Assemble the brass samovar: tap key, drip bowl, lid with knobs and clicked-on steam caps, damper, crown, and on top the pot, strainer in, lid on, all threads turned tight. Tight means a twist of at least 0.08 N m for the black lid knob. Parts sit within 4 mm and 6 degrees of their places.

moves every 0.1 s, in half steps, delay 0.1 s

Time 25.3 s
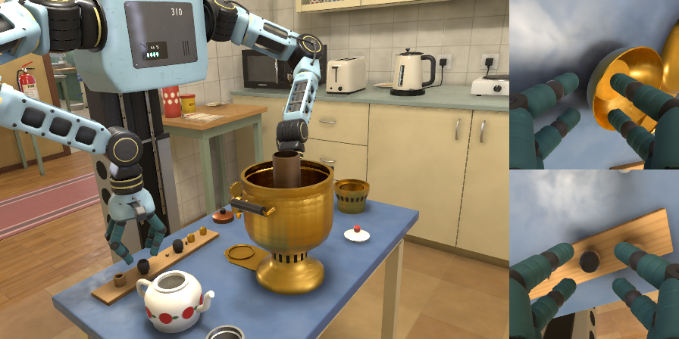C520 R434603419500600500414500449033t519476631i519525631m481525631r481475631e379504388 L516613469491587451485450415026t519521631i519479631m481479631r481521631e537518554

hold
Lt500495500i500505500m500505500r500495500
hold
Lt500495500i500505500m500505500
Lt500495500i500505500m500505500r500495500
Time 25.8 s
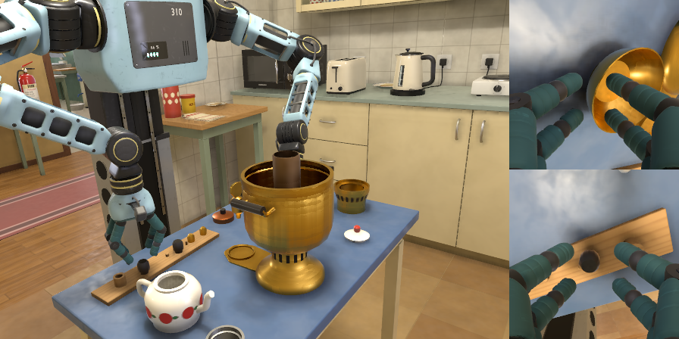C520 R434603419500600500414500449033t519476631i519525631m481525631r481475631e379504388 L516613468491587451485450415018t519517631i519483631m481483631r481517631e537519554

Lt500495500i500505500m500505500r500495500
Lt500495500i500505500m500505500r500495500
Lt500495500i500505500m500505500r500495500
Lt500495500i500505500m500505500r500495500
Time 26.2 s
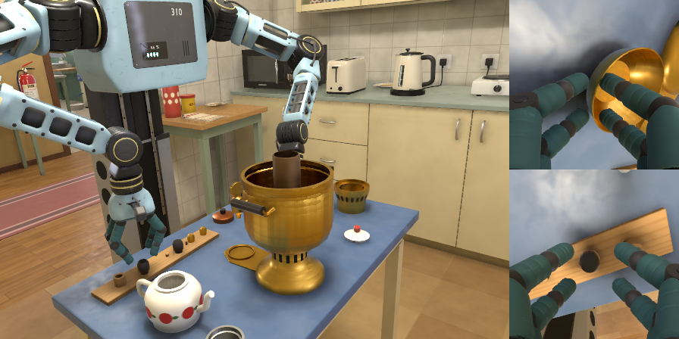C520 R434603419500600500414500449033t519476631i519525631m481525631r481475631e379504388 L516613468491587451485450415006t519511631i519488631m481488631r481512631e537519554

Lt500495500i500505500m500505500r500501500
Lt500499500i500501500m500501500r500499500
Lt500494497i500510496m500509496r500489496
Lt500488493i500518490m500517491r500479490
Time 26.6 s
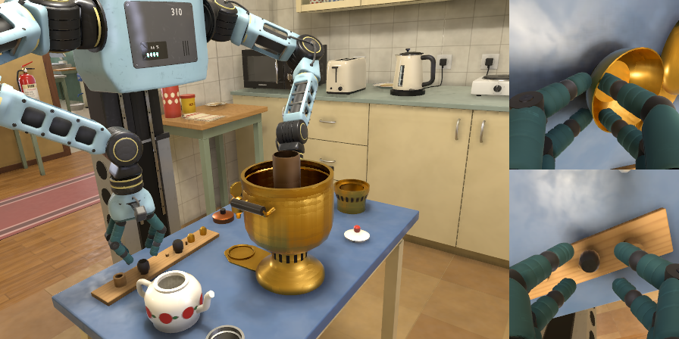C520 R434603419500600500414500449033t519476631i519525631m481525631r481475631e379504388 L516613468492587451485450415003t519509632i519490632m481491631r481512632e537519554

Lt500484491i500524486m500523487r500475486
Lm500522487r500477487
Lr500479488
hold
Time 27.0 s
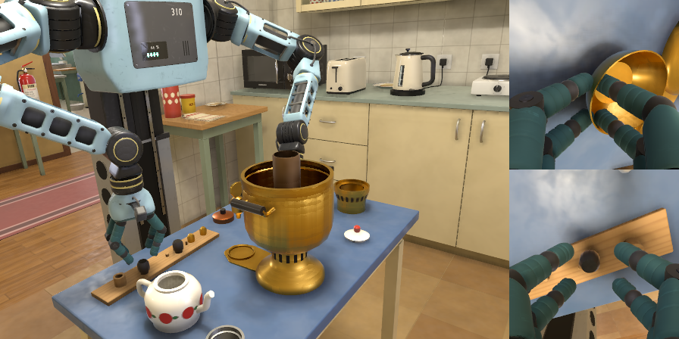C520 R434603419500600500414500449033t519476631i519525631m481525631r481475631e379504388 L516613468491587451485450415000t518507630i519492631m481493630r481508630e537519554

hold
L496480502e507484500
L489464502500504500500e510476504
L467460503500514500500e510476499
L441470503500526500500
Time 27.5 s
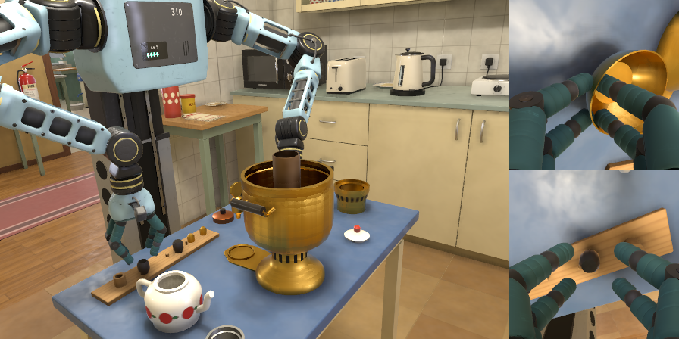C520 R434603419500600500414500449033t519476631i519525631m481525631r481475631e379504388 L515610468491587451484450415000t518507630i519492631m481493630r481508630e538517554

L418488498500534500500
L409502490499536502500
L418508469499528502500
L434508448499518502500
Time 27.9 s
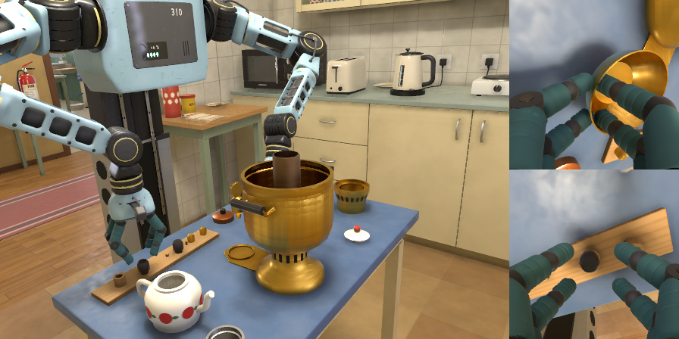C520 R434603419500600500414500449033t519476631i519525631m481525631r481475631e379504388 L501608467482587454468450419000t518507630i519492631m481493630r481508630e538516551

L446504428e491524421
L455500419e487522416
L464498427
L473496442
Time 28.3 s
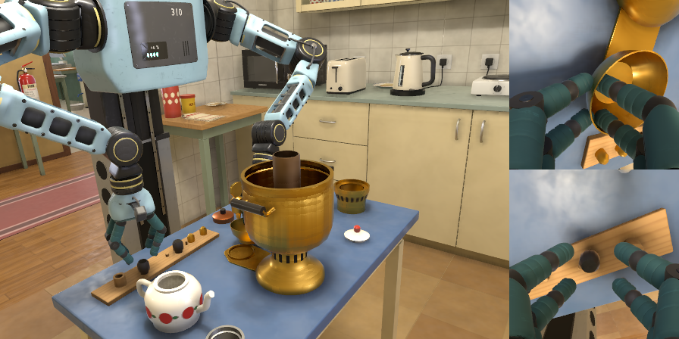C520 R434603419500600500414500449033t519476631i519525631m481525631r481475631e379504388 L492609455479587455464450421000t518507630i519492631m481493630r481508630e537521538

L483498468
hold
L498498496
hold
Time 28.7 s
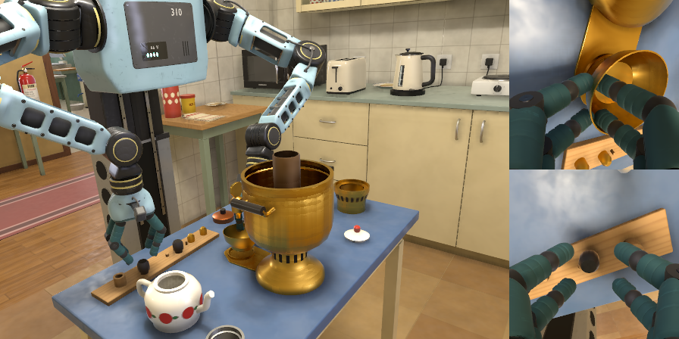C520 R434603419500600500414500449033t519476631i519525631m481525631r481475631e379504388 L489609449479587455464450421000t518507630i519492631m481493630r481508630e535523531

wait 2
L498498503500500500500
L498498503503500499500
L496498502506500499500
L497500501507500497500
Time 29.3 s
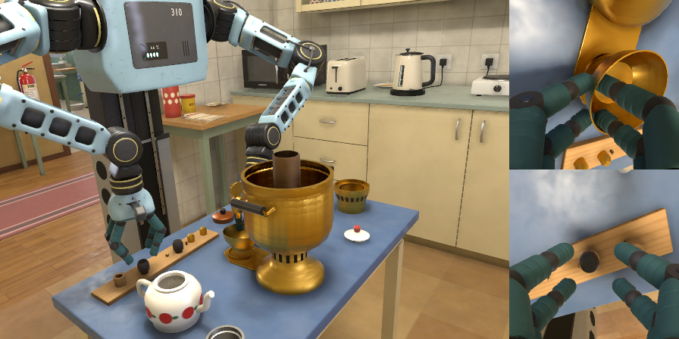C520 R434603419500600500414500449033t519476631i519525631m481525631r481475631e379504388 L489609449479587455464451421000t518507630i519492631m481493630r481508630e535523531

L496500500507500497500
L496500500507500497500
L496502500507500497500
L497504501t501487493
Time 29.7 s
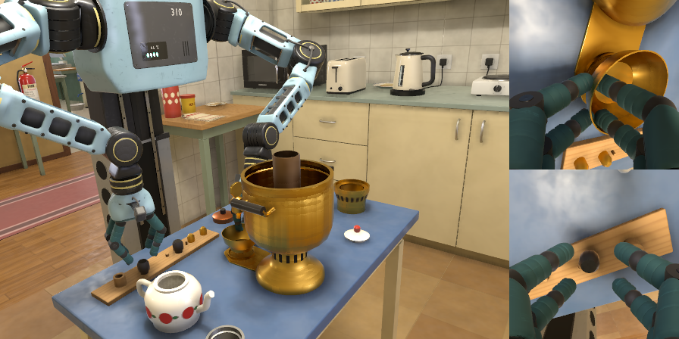C520 R434603419500600500414500449033t519476631i519525631m481525631r481475631e379504388 L488609449481589459463455419000t518507630i519492631m481493630r481508630e534522529

L499508502503500499500
L499510502
L499510502
L499512502
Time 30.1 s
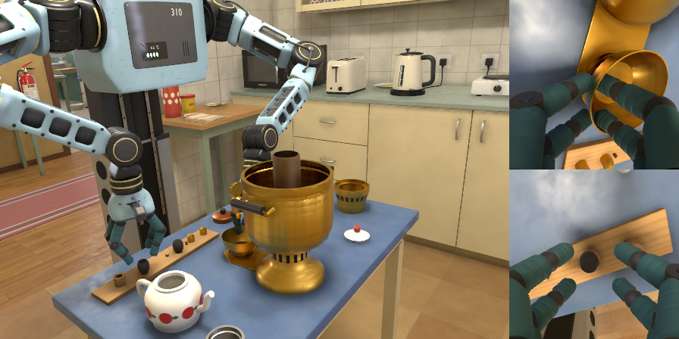C520 R434603419500600500414500449033t519476631i519525631m481525631r481475631e379504388 L488611449481590461463456418000t518507630i519492631m481493630r481508630e534523527

L501512503
L501510503
L499508502
L499498502
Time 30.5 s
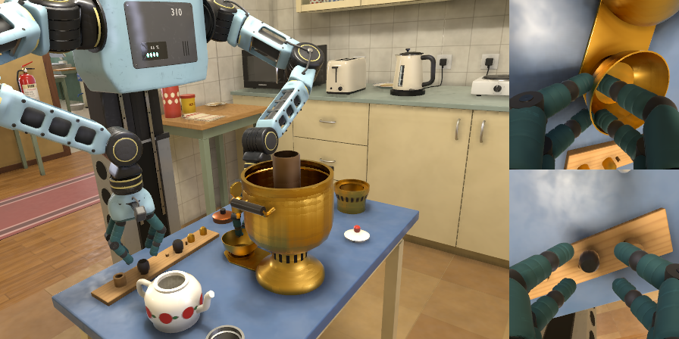C520 R434603419500600500414500449033t519476631i519525631m481525631r481475631e379504388 L488612449481590461463456418000t518507630i519492630m481493630r481508630e533524527

hold
hold
hold
hold
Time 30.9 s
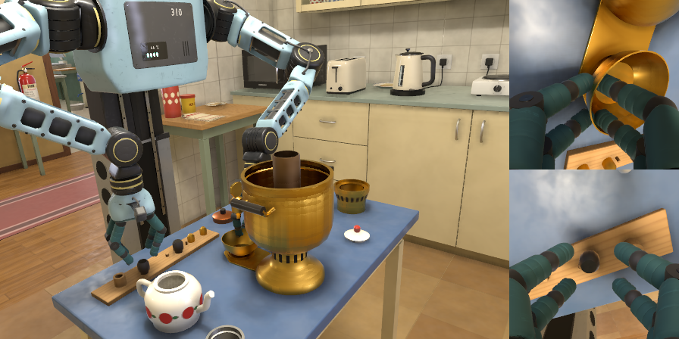C520 R434603419500600500414500449033t519476631i519525631m481525631r481475631e379504388 L488612449481590461463456418000t518507630i519492630m481493630r481508630e533524527

hold
Lt500492497i500513494m500513494r500488494
Lt500499500i500501500m500501500r500499500
Lt500502500i500498500m500498500r500502500
Lt500504500i500496500m500496500r500503500
Lt500509500i500491500m500490500r500509500
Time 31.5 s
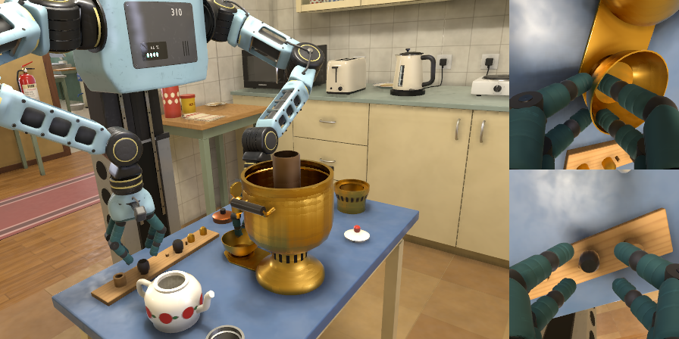C520 R434603419500600500414500449033t519476631i519525631m481525631r481475631e379504388 L488612449481590461463456418002t518509631i519491631m481491631r481510631e533524527

Lt500511500i500489500m500489500r500510500
Lt500507500i500493500m500492500r500508500
Lr500503500
Lm500499500
